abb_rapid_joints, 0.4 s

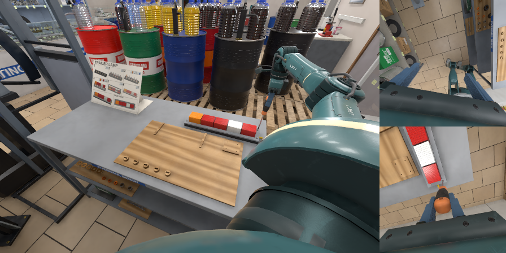R joints 60 80 -48 41 -104 95 -66, 326 -744 211, -1 0 -100, 41 -91 0, 31. L joints 144 61 -115 92 117 -112 31, 401 360 463, 0 -1 -100, 0 -100 1, 110. Torso joints 406. Base. Head -40 40. Camera 94 -55 583, 58 -49 -65, -64 -77 0
T_ROB_R: MoveAbsJ [60.4,80.0,-47.6,41.2,-103.7,95.3,-65.7], vmax, fine, tool0;
T_ROB_R: g_MoveTo 30.9;
T_ROB_L: MoveAbsJ [143.6,60.7,-114.7,92.4,116.9,-111.5,31.3], vmax, fine, tool0;
T_ROB_L: g_MoveTo 110.0;
Set_torso [405.7];
Set_base [0.0,0.0,0.0];
Set_head [-40.1,40.3];

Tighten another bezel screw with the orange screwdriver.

T_ROB_R: MoveAbsJ [60.5,80.1,-48.5,41.6,-103.4,94.8,-108.0], vmax, fine, tool0;
T_ROB_R: g_MoveTo 21.4;
Set_base [0.1,0.1,0.0];
Set_head [-40.0,40.2];
